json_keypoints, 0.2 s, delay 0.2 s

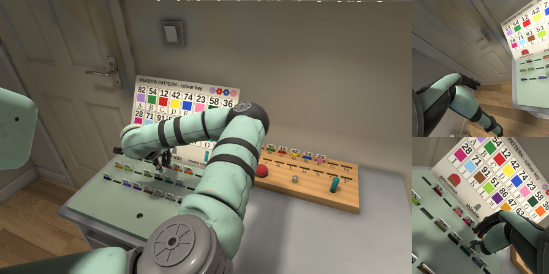R 556 -187 83, 0 0 -100, 83 -56 0, 14, tips 13 26 104, 20 53 105, 6 52 105. L 447 124 344, 0 1 -100, -98 -19 0, 81, tips 13 10 103, 18 -89 104, 3 -90 105. Base. Camera -72 -242 639, 80 -12 -59, -18 -98 -5
{"right": {"points": [556.7, -186.4, 202.6, 542.3, -177.1, 82.6, 570.5, -196.1, 82.6], "thumb": [12.8, 26.0, 104.5], "index": [19.8, 52.7, 105.4], "middle": [5.8, 52.4, 105.2]}, "left": {"points": [446.8, 123.4, 464.1, 397.4, 114.6, 344.1, 496.2, 133.4, 344.2], "thumb": [12.7, 10.3, 103.3], "index": [17.8, -89.0, 104.3], "middle": [3.4, -89.5, 105.3]}, "base": [0.0, 0.0, 0.000]}

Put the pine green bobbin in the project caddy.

{"right": {"points": [564.2, -162.9, 186.3, 550.1, -153.2, 66.4, 578.3, -172.1, 66.3], "thumb": [13.2, 26.5, 104.5], "index": [19.8, 52.8, 105.4], "middle": [6.2, 52.7, 105.2]}, "left": {"points": [446.5, 123.6, 464.2, 397.2, 114.8, 344.1, 496.0, 133.6, 344.3]}}
